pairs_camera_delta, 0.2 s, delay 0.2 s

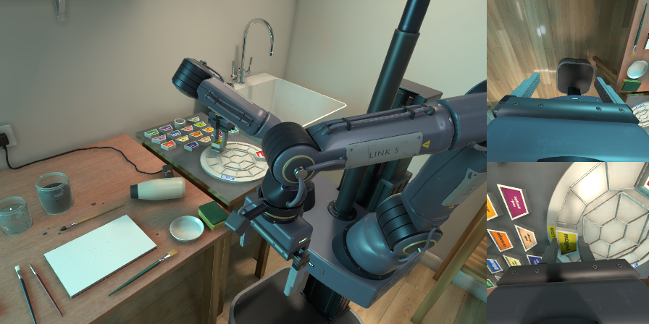R -98 -85 1327, -10 83 55, 72 44 -53, 38. L 41 173 550, -10 83 55, -60 -49 63, 110. Base. Camera 720, 10 -83 -55

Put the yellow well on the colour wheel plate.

R: position x=+0 y=+3 z=+3 rotation rx=-0.2 ry=+0.3 rz=+0.5 grip=-5 | L: position x=+0 y=+0 z=+0 rotation rx=+0.0 ry=-0.1 rz=+0.1 | base forward=+0 left=+0 turn_left=+0.0
